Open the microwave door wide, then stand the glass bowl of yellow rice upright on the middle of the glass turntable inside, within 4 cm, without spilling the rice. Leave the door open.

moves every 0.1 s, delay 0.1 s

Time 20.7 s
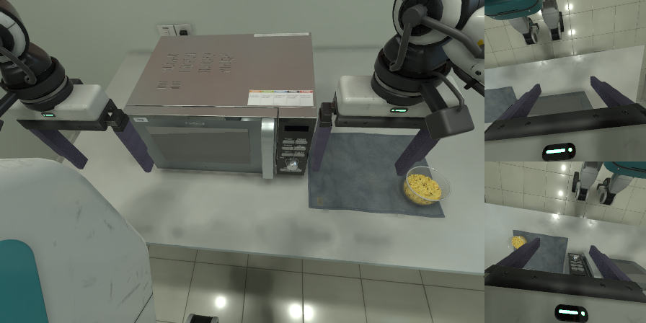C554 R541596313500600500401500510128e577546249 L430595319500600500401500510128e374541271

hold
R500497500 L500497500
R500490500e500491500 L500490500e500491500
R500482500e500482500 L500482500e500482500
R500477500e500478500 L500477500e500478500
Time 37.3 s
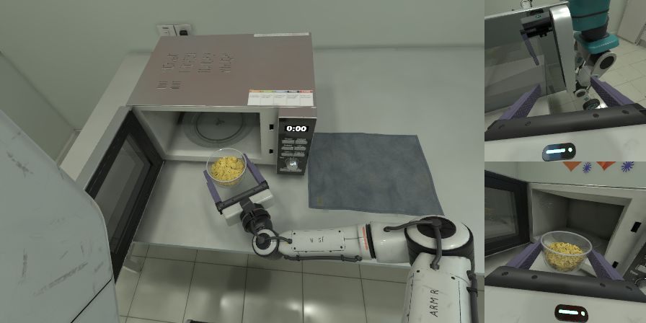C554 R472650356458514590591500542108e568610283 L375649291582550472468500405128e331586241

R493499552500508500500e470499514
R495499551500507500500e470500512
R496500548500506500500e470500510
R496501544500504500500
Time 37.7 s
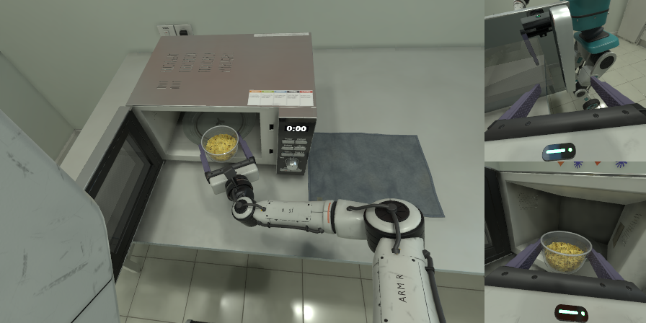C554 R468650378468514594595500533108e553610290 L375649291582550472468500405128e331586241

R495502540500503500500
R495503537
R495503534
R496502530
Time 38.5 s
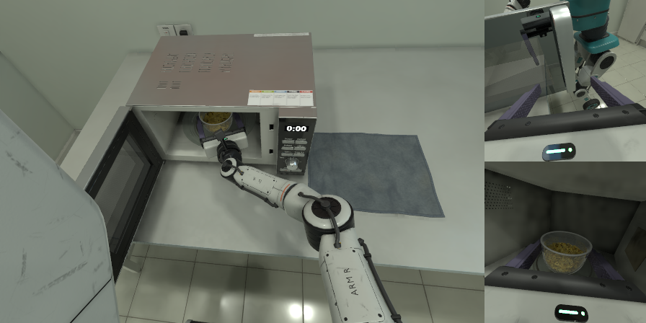C554 R462653408472514595596500529108e528613294 L375649291582550472468500405128e331586241

R500505511
R501507506
R502507503
R502506502
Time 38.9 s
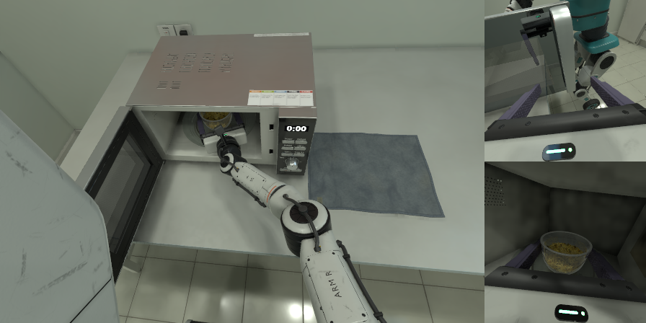C554 R462655413472514595596500529108e519615292 L375649291582550472468500405128e331586242

R501505501
R500503500
R501502500
hold
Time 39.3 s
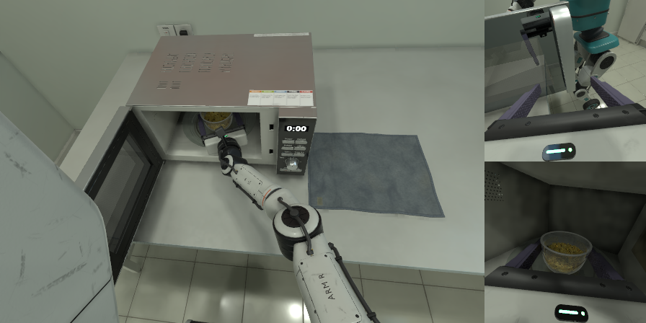C554 R462657413472514595596500528108e516616291 L375649291582550472468500405128e331586242

hold
hold
R500500500500500500500
hold
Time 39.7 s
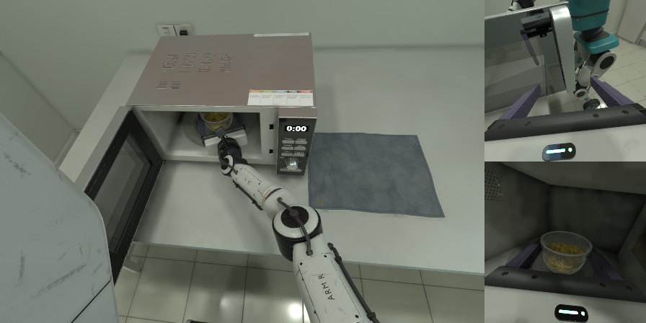C554 R462657413472514595596500528108e516616291 L375649291582550472468500405128e331586242

hold
hold
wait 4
R500500500500500500520
hold
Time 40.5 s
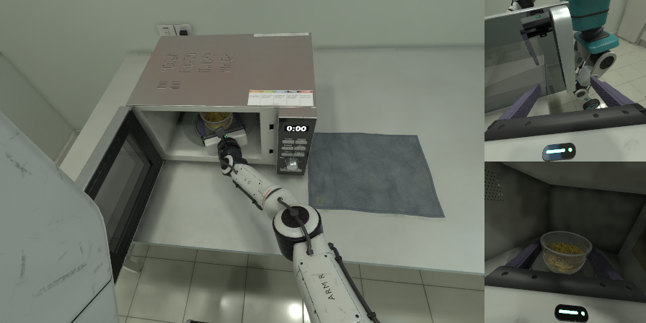C554 R462657413472514595596500528108e516616291 L375649291582550472468500405128e331586242

hold
hold
R500500498
R503500491
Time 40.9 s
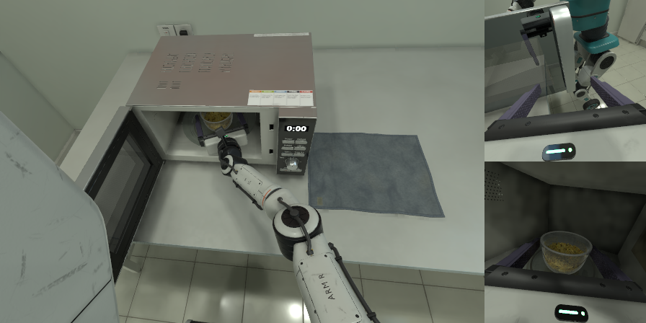C554 R462657413472514595596500528128e516616291 L375649291582550472468500405128e331586242

R506498483
R510496473
R511494464500500500500
R512494458500501500500
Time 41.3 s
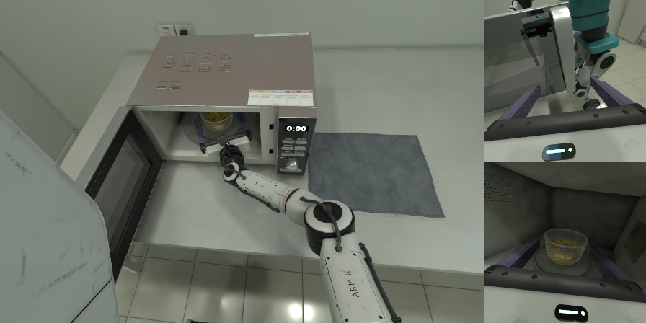C554 R465656404472514595596500528128e530615292 L375649291582550472468500405128e331586242

R511494456500502500500
R510494455500503500500e529499495
R508495454500504500500e522501494
R506495454501505500500e515505493
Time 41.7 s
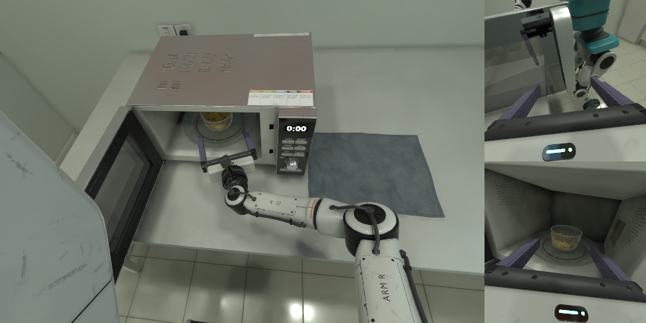C554 R469653384476515596597500524128e547614290 L375649291582550472468500405128e331586242

R505497454501506500500e509509493
R504498456500506500500e504511494
R504497459500506501500e500511495
R503497466501506501500
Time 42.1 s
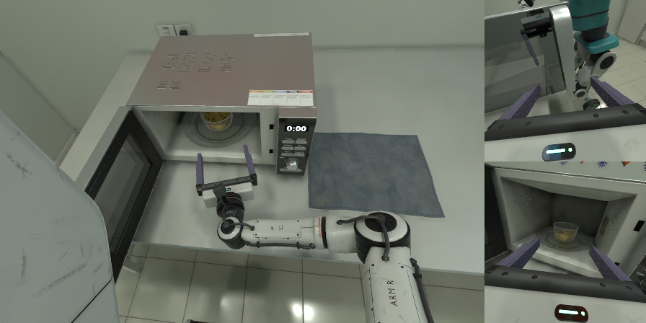C554 R471652366483515597599500517128e552617287 L375649291582550472468500405128e331586242

R502498476501504500500
R500500487
hold
R500500500
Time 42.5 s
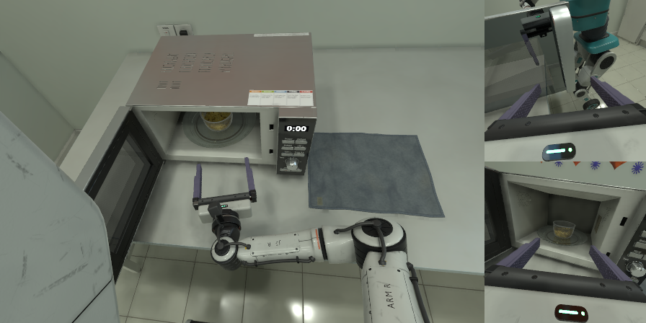C554 R472651355489514598599500512128e552621286 L375649291582550472468500405128e331586241

hold
hold
hold
hold
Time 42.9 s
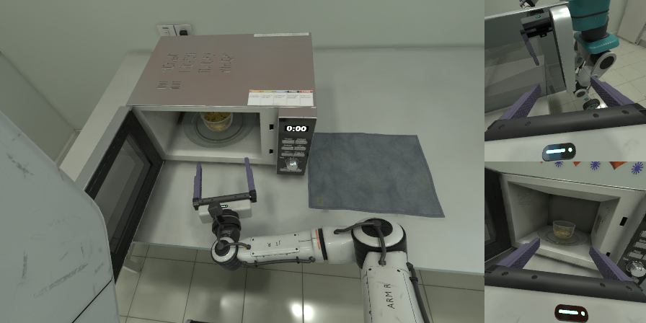C554 R472651355489514598599500512128e552621286 L375649291582550472468500405128e331586241

hold
hold
hold
hold
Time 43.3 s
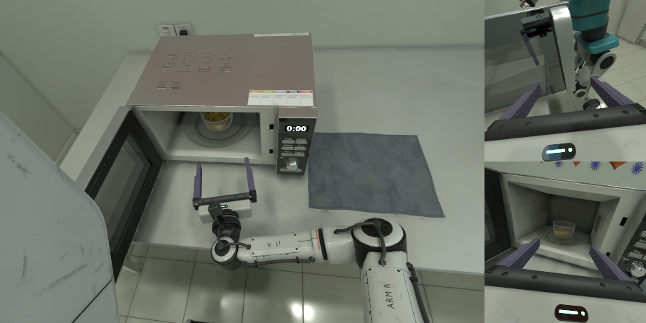C554 R472651355489514598599500512128e552621286 L375649291582550472468500405128e331586241

done
